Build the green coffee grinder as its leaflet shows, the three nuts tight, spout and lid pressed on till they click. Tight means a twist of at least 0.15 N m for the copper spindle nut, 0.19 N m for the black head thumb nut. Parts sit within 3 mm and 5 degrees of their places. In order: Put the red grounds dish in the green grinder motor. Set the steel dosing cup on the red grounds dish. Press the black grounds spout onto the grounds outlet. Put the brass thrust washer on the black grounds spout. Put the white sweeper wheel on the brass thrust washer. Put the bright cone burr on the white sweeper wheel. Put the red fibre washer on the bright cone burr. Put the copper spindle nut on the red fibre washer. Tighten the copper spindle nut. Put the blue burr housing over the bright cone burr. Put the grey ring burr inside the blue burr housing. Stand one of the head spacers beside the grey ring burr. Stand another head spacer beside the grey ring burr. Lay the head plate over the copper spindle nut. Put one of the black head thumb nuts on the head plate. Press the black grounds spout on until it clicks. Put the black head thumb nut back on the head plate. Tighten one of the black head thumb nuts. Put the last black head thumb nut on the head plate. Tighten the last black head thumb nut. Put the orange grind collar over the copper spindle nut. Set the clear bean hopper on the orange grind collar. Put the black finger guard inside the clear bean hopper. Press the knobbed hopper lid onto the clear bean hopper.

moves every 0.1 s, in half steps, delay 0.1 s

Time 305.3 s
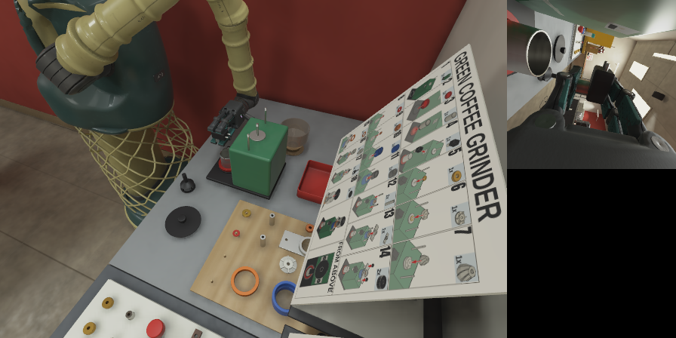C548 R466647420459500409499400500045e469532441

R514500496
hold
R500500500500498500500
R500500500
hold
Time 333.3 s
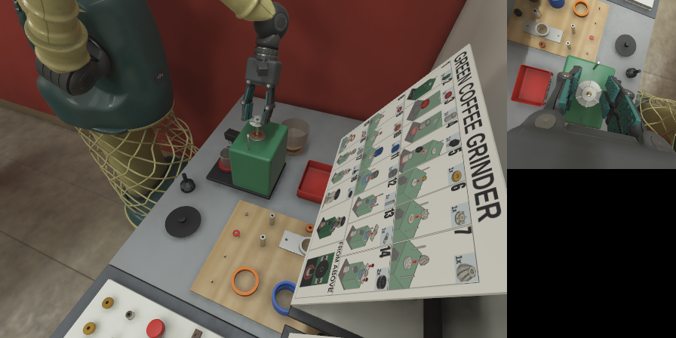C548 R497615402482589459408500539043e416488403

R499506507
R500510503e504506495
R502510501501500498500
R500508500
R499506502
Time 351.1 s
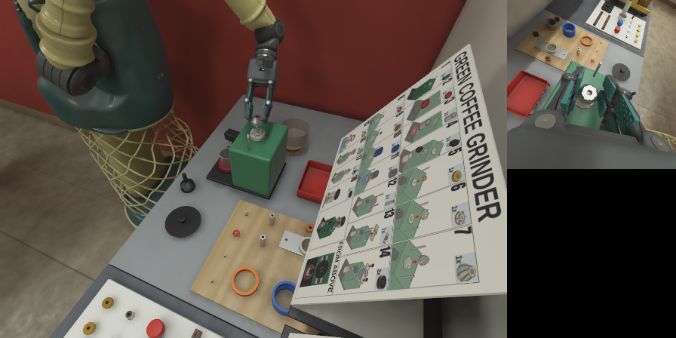C548 R497617406483568429403500523035e427489430

R500508500
R500512500499500502500
R500500500500500500500
R499490502
hold
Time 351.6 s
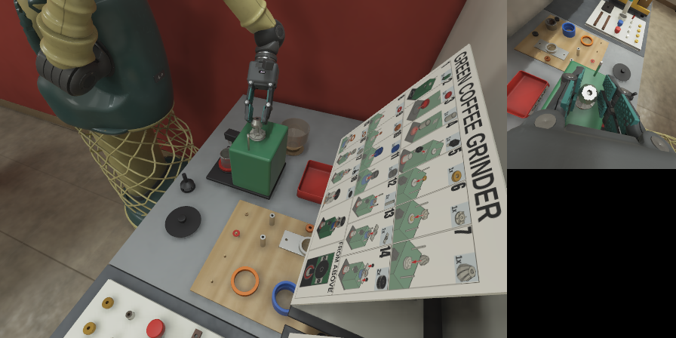C548 R498618405483568429403500523035e427489431

hold
hold
hold
hold
R499500502499500502500
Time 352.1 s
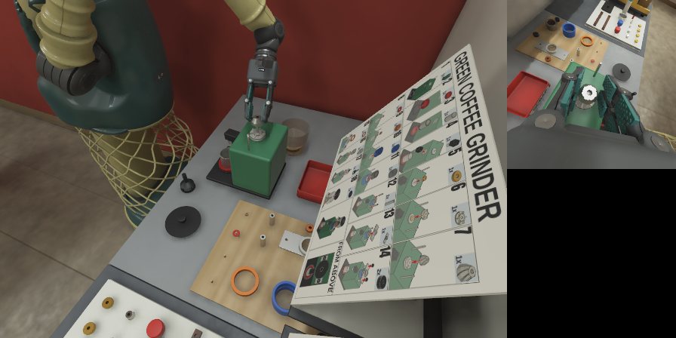C548 R497617405484568429403500523035e427489431

R497502503
hold
R497502500
R497502497
hold
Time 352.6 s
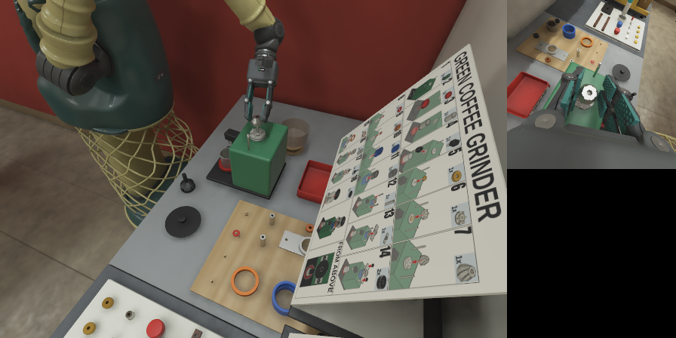C548 R497617406484567428403500523035e427489432

R500502497
R501502498
hold
R502500504
R501498506
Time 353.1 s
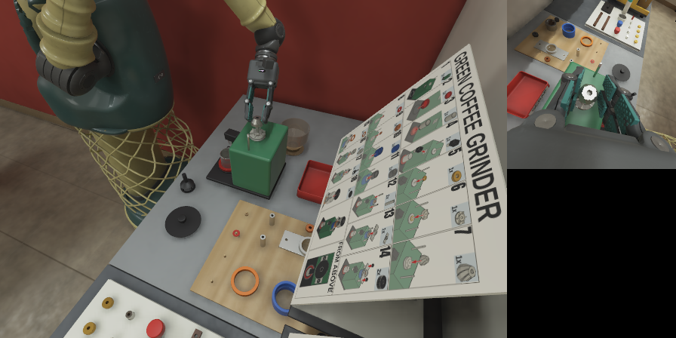C548 R497618405483568428403500523035e428490432

R499498504
R497498503
R497500500
hold
R499504502
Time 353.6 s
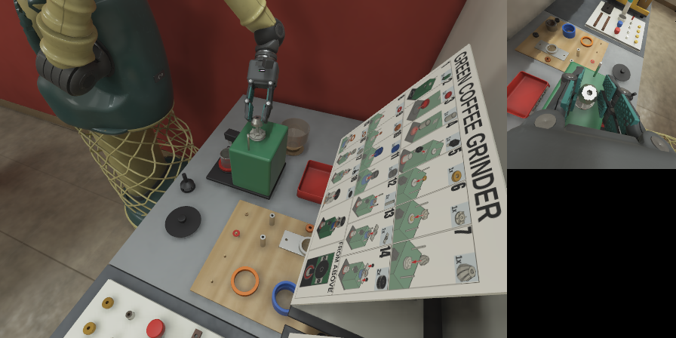C548 R497618405483568428403500523035e428489432

R499506502
R499508502
R499508502
R499510502e506504489
R497510503
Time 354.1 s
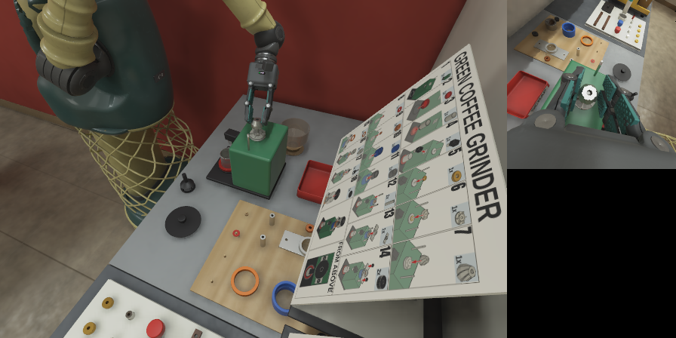C548 R497620405483567428403500523035e429491432

R497510503
R499512504
R499512504
R499512502
R499510502
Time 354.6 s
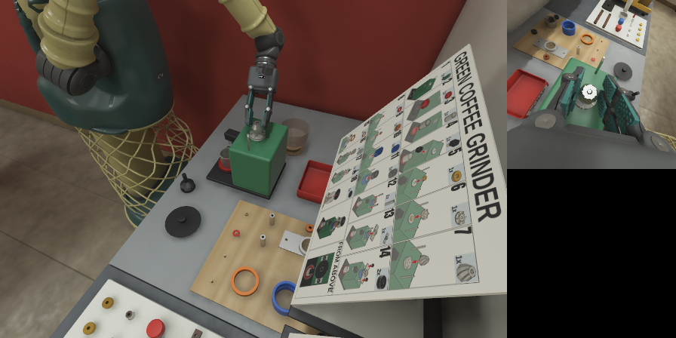C548 R497623405483567428403500523034e431492432

R500508503
R499506504
R497506503
R499506502
R500504503
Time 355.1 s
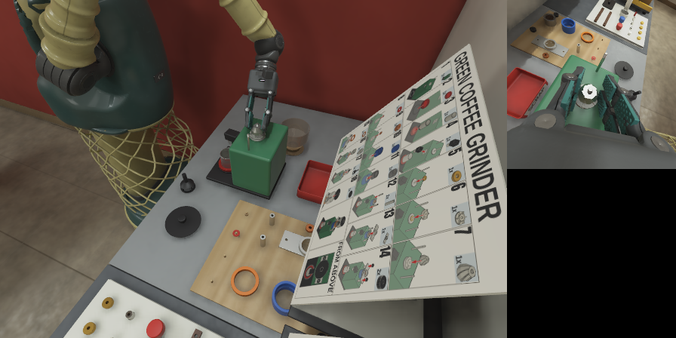C548 R497625405483568428403500523034e433493432

R500506503
R500500500
hold
R499500502
hold
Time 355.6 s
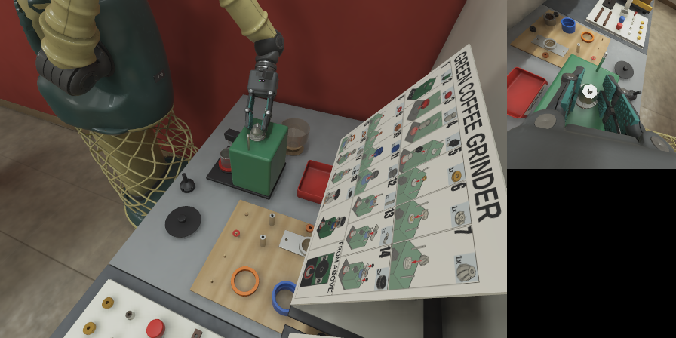C548 R497625405483568428403500523034e432493432

hold
hold
R499500502500500500514
R499500502500500500513
hold
hold
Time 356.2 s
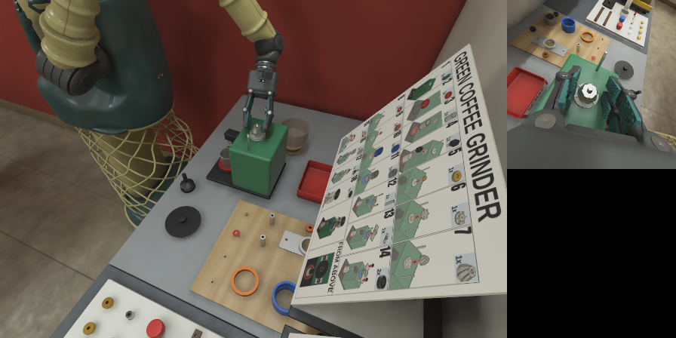C548 R497625405483568428403500523047e433493433

hold
hold
R501482508
R503464515
R501456511503500500500e472480490
R495462493506498499500e468480472
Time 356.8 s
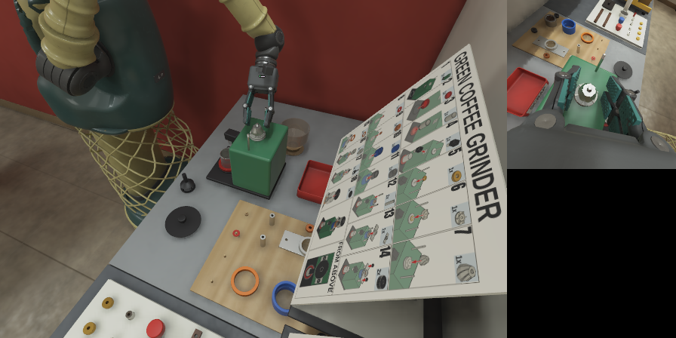C548 R498620408483568428403500523048e429490433

R486482453511496499500e462482442
R475504419517494498500e457488409
R471514402521494499500e452494390
R469520401523492500500e447500383
R471532408524490499500e449510378
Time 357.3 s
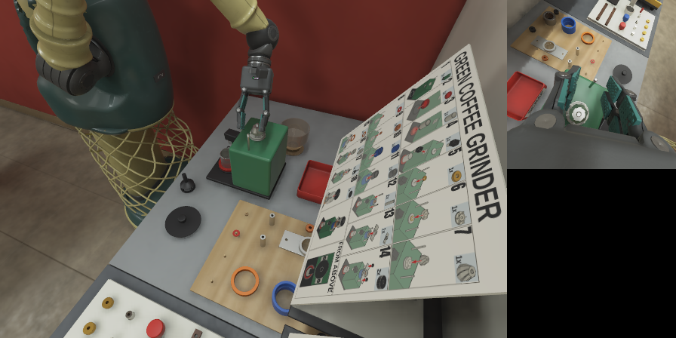C548 R492619390487578438402498518048e416487409

R474548415528490497485e455522371
R477566423529490495500e460536371
R479576430530490498500e465548374
R480580435530490498500e466558376
R483580438531490497500e462566378
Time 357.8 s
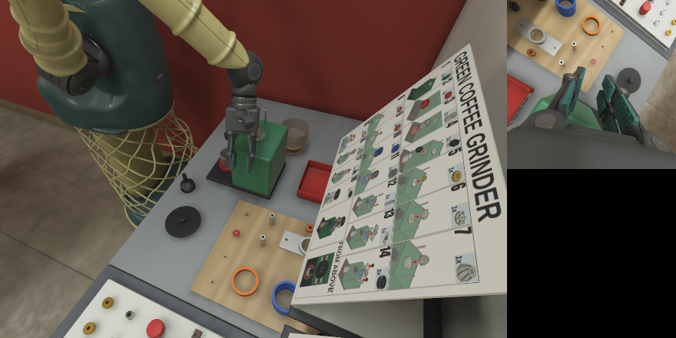C548 R486635368493592461400496508033e405498374

R484584436531488497500e459578378
R486584438531488497500e457588378
R488582442531490497500e454594384
R490578446528490497500e458596399
R493566458522492498500e466582424
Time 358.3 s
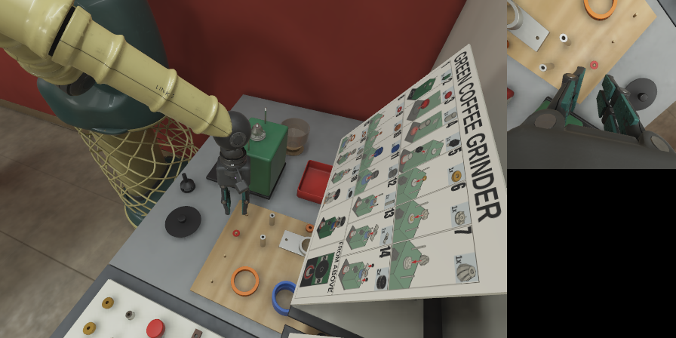C548 R482658352498599489400498497033e394522342

R496550473517494498500e477562448
R499534489508496499500e491536473
R500524497e503522487
R500512500501500498500e504510495
Re498502499
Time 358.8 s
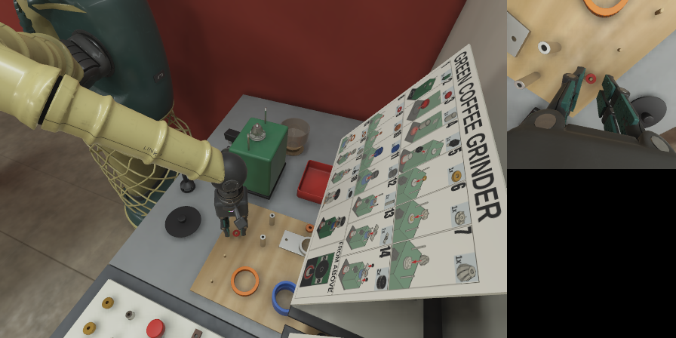C548 R481669346499600500400499493033e392532334

R499500502
hold
hold
hold
R500508500
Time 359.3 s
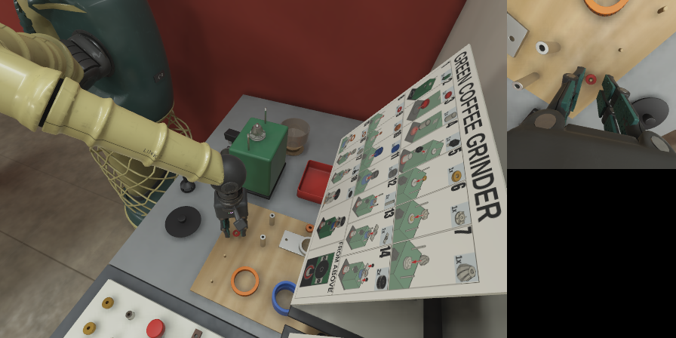C548 R481670346500600500400500493033e391532334

R502520501
R502526501
R500524503
R500518503
R499512502e505508497
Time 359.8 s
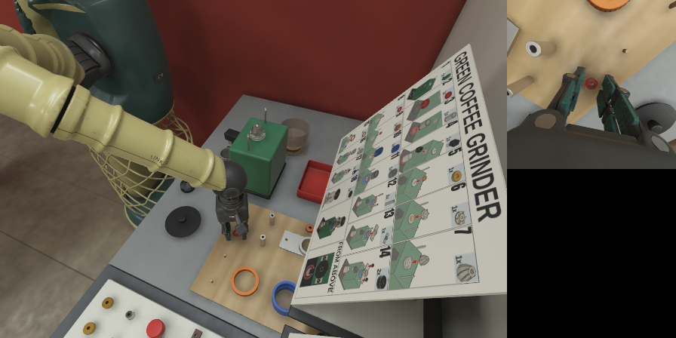C548 R481676347500600500400500493033e395534335

R500506500e501506496
R500502500e501504498
Re500502500
R500498503500500500476
hold
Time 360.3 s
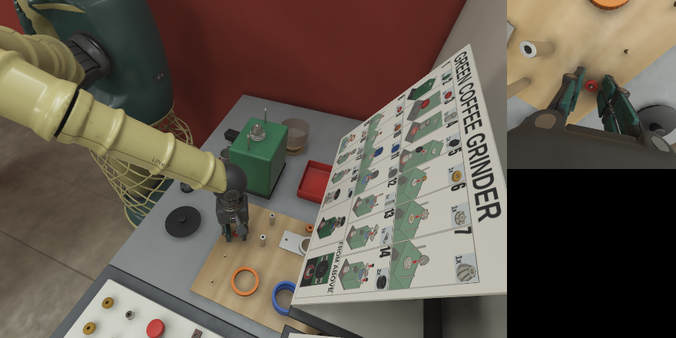C548 R481677347500600500400500493030e395535334

hold
hold
hold
hold
R500486500
R499470502
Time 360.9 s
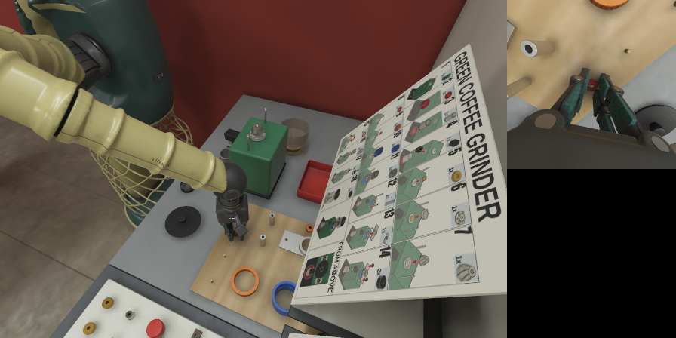C548 R481676347500600500400500493018e395534334

R499460504e482484503
R501456506499502502500e481482505
R504442508500504500500e478474508
R506426515500508500500e473464514
R505410522500510500500e469458519
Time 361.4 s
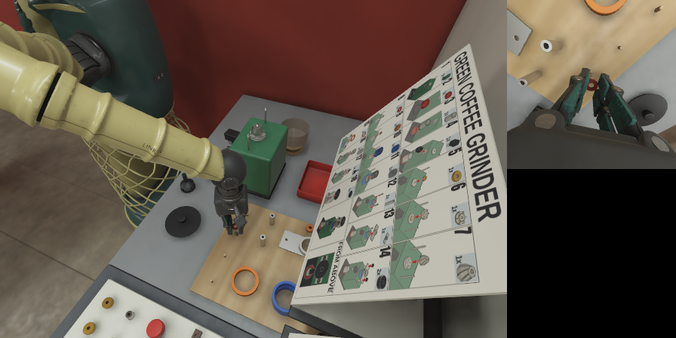C548 R481663348500600500400500495018e388527336

R506402525499510502500e470456522
R507400529499508502500e473456524
R508404535502508501500e476456527
R509406540502508501500e481458531
R512408546500508500500e484458533
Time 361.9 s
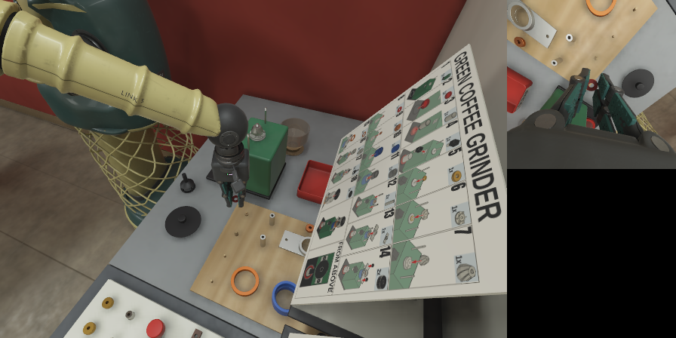C548 R483637356500600500400500504018e381515344

R513412551500508500500e490460535
R515416558502508501500e496458537
R518432571502510501500e509460540
R523448583500510500500e523462544
R526470590500510500500e535466549
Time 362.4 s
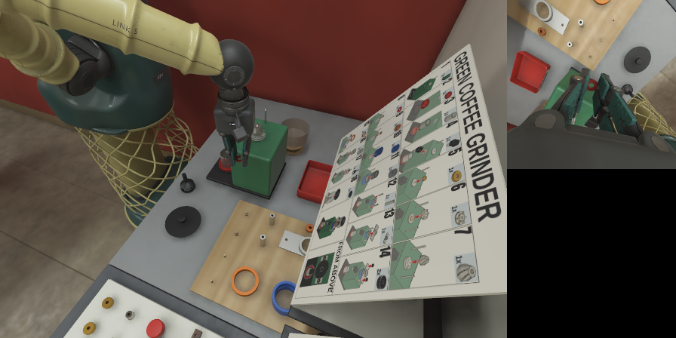C548 R487616372500600500401500512018e382504355

R528484597502510501500e544470551
R526494595502510501500e547474550
R523500590501508498500e545478546
R518506576501506498500e538484538
R512512558e532492528
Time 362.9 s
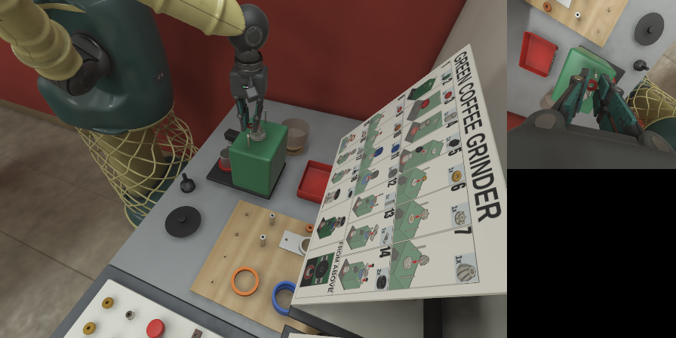C548 R494613397500600499402500521018e394496369

R507518533503504500500
R503520512
R500512503
R500504500
hold
